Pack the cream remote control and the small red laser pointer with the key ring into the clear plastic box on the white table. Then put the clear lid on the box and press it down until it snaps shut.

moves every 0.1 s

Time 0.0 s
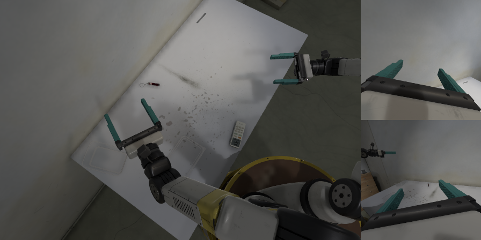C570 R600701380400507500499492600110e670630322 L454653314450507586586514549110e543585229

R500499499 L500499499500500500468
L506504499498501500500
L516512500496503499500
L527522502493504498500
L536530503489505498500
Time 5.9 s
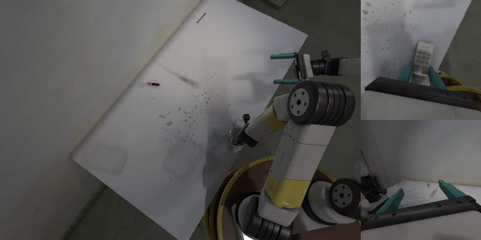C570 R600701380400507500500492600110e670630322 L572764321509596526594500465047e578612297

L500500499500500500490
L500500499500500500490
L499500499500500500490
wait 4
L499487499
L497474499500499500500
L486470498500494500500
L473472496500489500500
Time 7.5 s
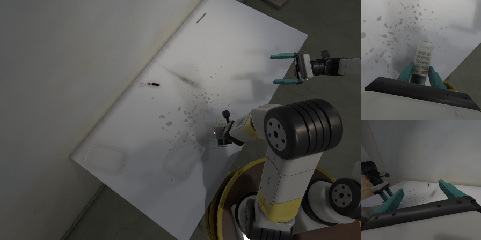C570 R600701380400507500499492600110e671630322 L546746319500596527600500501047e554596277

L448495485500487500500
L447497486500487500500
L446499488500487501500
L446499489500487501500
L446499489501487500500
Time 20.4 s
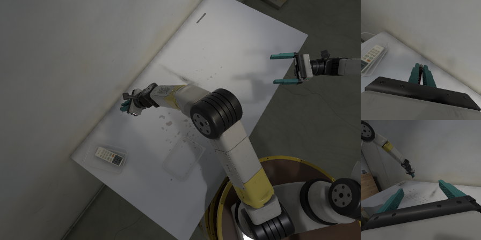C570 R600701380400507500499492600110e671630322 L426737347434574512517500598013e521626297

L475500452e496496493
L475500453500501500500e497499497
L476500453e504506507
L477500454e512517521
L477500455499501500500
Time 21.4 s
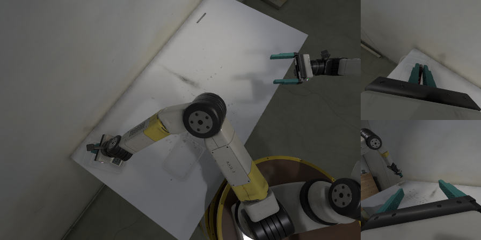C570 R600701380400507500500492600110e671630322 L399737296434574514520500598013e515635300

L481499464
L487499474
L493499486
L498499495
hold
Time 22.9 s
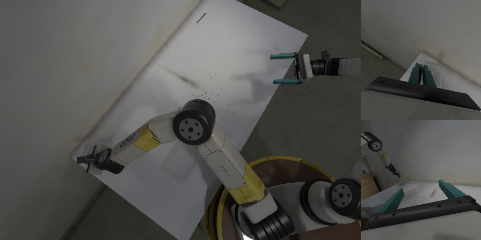C570 R600701380400507500500492600110e671630322 L394737287435574514521500598013e508637296

L500510499
L500522499500501500500
L499530499
L500533498500501501500
L504530498e498531513
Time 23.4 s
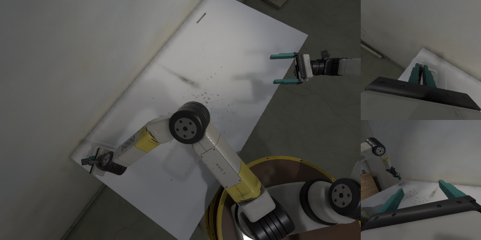C570 R600701380400507500500492600110e671630322 L393749287435574515522500598013e505647299

L507524497e501525512
L508520497e502520509
L508518497e502518508
L506516499e501516506
L504514499500500500514e500514504
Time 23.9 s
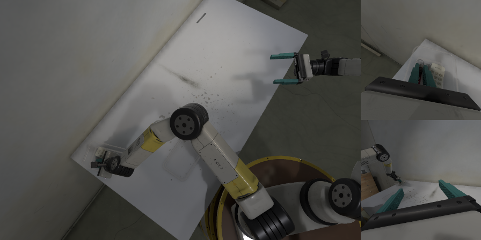C570 R600701380400507500500492600110e671630322 L396761286434574515522500598013e506658304

L502508499500500500505e500509502
Le500503501
L501501499
hold
hold
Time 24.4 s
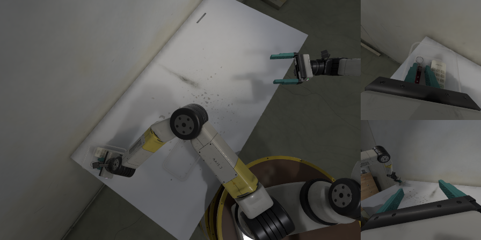C570 R600701380400507500500492600110e671630322 L397763286434574515522500598018e505660304

hold
hold
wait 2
L501489499
L501477499
L501466499
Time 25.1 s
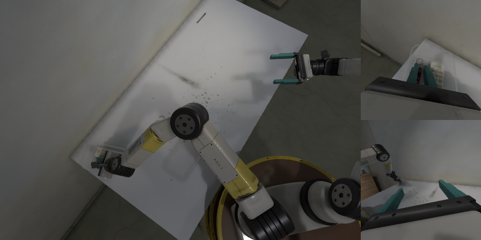C570 R600701380400507500499492600110e671630322 L397759285434574515522500598018e506656303

L501461498501500500522e506467492
L503465494503500500500e505473492
L506475489507501501500
L508489484510501502500
L509500482512501503500
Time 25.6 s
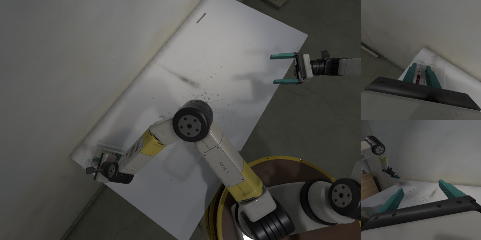C570 R600701380400507500499492600110e670630322 L399744281433571522523491597040e507643299

L508504485511501503500
L506503488508501503500
L503501493
hold
hold
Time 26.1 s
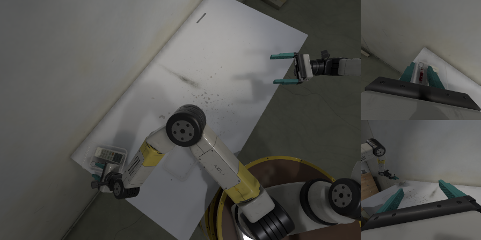C570 R600701380400507500500492600110e671630322 L402745276431565531525481595040e503646297

L501499499
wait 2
L500506498501499500500
L500513497501498500500
L500515497500498500500
L501514499e499515506
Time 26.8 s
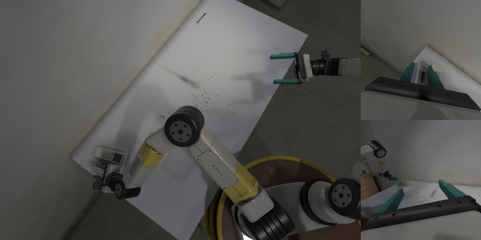C570 R600701380400507500500492600110e671630322 L401750276430565530522480595040e501649297

L501514500e499516505
L501512500e498513503
L501507498e499507502
Le500503501
hold
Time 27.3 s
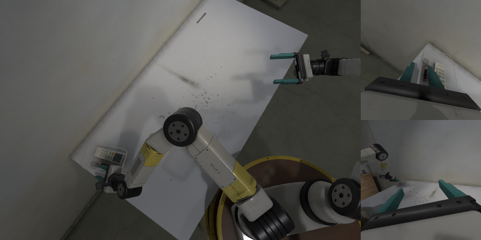C570 R600701380400507500500492600110e671630322 L402755275430565530522480595040e501655298

L501499500500500500460
hold
hold
hold
hold
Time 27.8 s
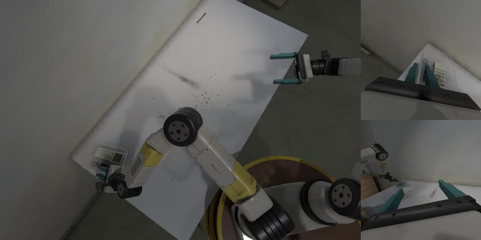C570 R600701380400507500500492600110e670630322 L402755276430565530522480595013e501655298

hold
hold
hold
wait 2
L508499497500501500500
L516499496
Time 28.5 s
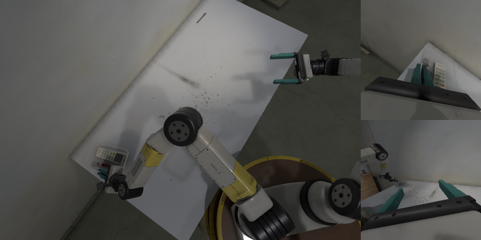C570 R600701380400507500500492600110e671630322 L404755275431565530523480595005e501654298

L519499496500502500500
L516499497500502500530
L509499497
hold
hold
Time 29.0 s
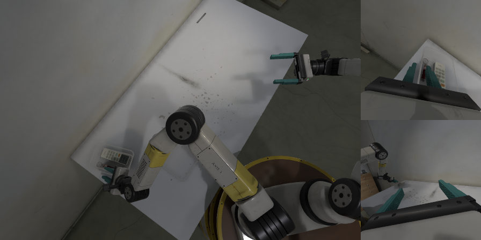C570 R600701380400507500500492600110e671630322 L409755274431565532525480595036e502653299

hold
hold
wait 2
Re506504500
Re518507498
Re526510496
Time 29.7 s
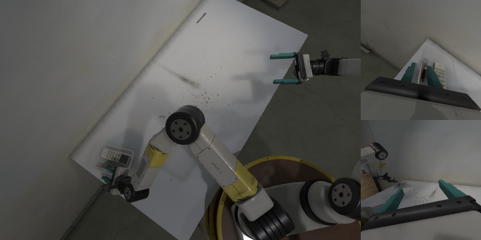C570 R600701380400507500499492600110e674631321 L409755274431565532525480595035e502653299

Re527512495
Re527514495
Re527516495
Re526517495
Re525519495
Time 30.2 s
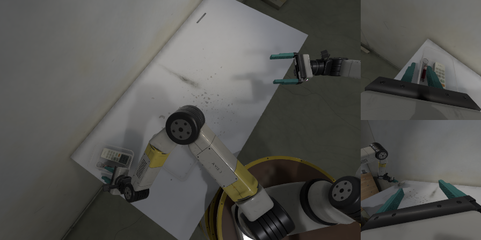C570 R600701380400507500499492600110e689638317 L409755274431565532525480595035e502653299

Re524521495
Re522521495
hold
hold
L501500499
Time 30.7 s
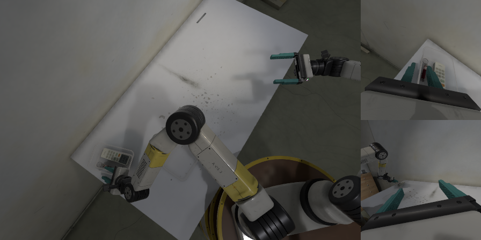C570 R600701380400507500500492600110e698645315 L409755274431565532525480595035e502653299

hold
hold
R491503493501498499460 L500486499e505491501
R481508486501496498460 L502473499500500500465e511478500
R471512479501494497460 L513470500500496498500e520468502
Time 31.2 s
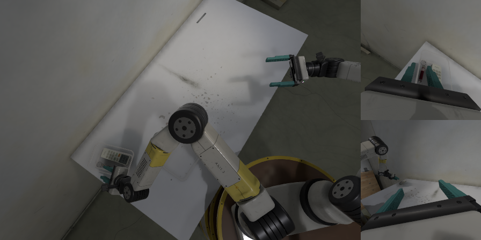C570 R594704376400509496495491600100e696645316 L410748274431566531524480595035e504649299

R464515475502492496500 L526474500500492496500e531464506
R459517473502490495460 L541486501499488495500e540470513
R458518472502490494460 L551500500499484494500
R458518471502491494460 L555506500499482493500
R458518471502491495460e474506516 L556507500499482493500e549485515
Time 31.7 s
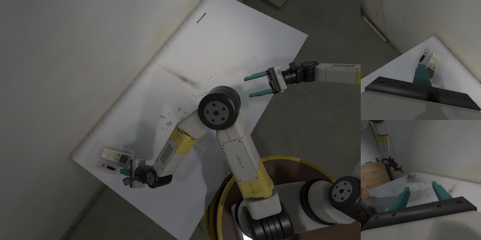C570 R571714362404519479477489597063e684645324 L435744274433573512496480598000e525633305

R459518472502490495500e471508517 L557508501499483493500e554495520
R459518472502490495460 L557508501499483493500e558500520
R458518472502491494469 L556507500499482493500e558499514
R459517472502491494500 L557506500499482493500e553493506
R459517472502491495500 L557506501499482493500e545485497
